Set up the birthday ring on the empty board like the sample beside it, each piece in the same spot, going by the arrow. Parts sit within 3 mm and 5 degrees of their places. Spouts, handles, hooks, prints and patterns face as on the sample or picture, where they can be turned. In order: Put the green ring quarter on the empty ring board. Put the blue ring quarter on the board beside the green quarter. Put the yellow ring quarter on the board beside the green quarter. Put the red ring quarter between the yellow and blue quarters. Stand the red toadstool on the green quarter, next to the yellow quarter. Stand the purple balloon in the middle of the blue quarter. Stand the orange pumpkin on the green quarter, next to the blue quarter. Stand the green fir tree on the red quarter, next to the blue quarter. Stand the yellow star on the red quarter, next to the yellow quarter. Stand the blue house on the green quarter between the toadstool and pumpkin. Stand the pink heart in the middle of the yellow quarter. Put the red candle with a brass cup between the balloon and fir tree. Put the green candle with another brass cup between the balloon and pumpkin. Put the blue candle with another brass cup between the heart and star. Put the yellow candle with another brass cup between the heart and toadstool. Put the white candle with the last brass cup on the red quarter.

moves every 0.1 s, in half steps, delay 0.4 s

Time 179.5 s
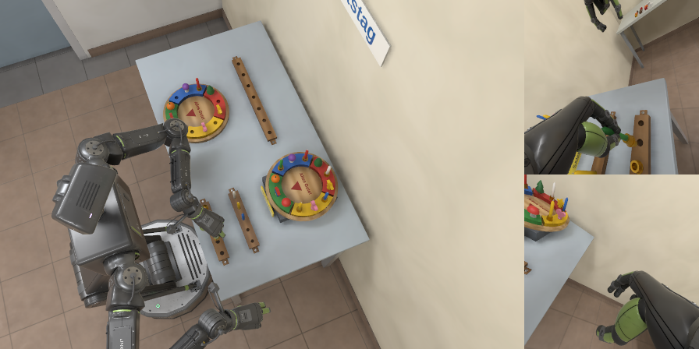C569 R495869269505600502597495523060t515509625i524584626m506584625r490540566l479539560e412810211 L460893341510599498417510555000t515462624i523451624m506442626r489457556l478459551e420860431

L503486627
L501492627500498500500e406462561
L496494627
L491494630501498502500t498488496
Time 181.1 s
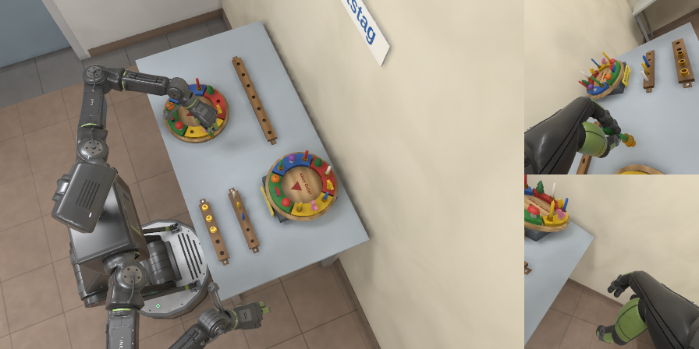C569 R495869269505600502597495523060t515509625i524584626m506584625r490540566l479539560e412810211 L450880447509600499415508552000t515462624i523451624m506443625r489457556l478459551e352831469

L420500599501500502500
L416506597501498502500
L418514591
L428526577
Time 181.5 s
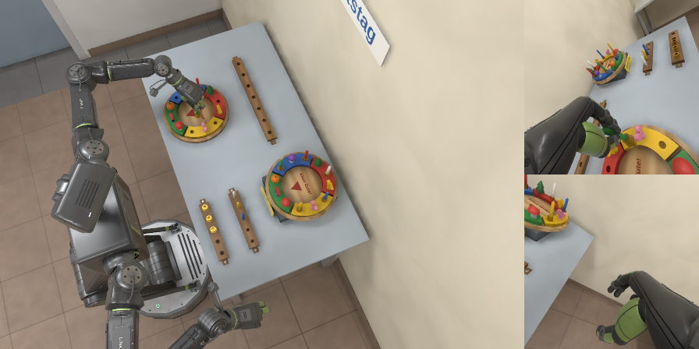C569 R495869269505600502597495523060t515509625i524584626m506584625r490540566l479539560e412810211 L435878470509600500414508551000t515462624i523451624m507443625r489457556l478459551e340826467

L442532562t498491497
L461538543
L476538526i501498501
L488536512
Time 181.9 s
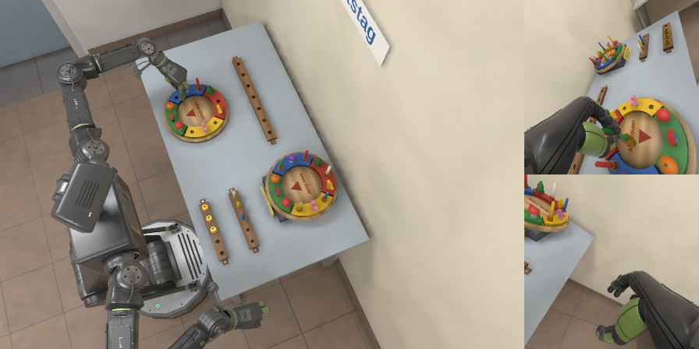C569 R494869269505600502597495523060t515509625i524584626m506584625r490540566l479539560e412810211 L417880492508600500414507550000t515462624i523451624m507443625r489457556l478459551e334823465

L495530503
L500522500
L500518500
hold
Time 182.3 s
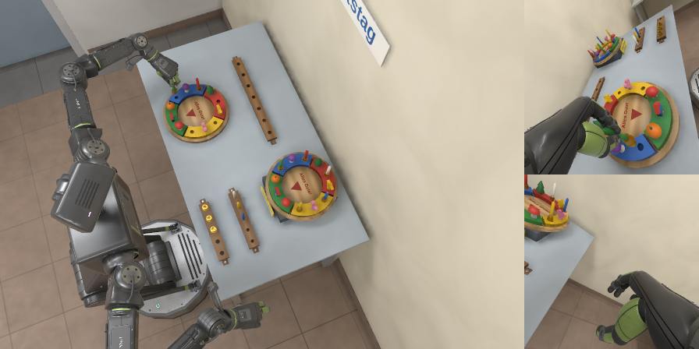C569 R494869269505600502597495523060t515509625i524584626m506584625r490540566l479539560e412810211 L408888502508600500414507550000t515462624i523451624m507443625r489457556l478459551e335824465

hold
hold
hold
L501498497
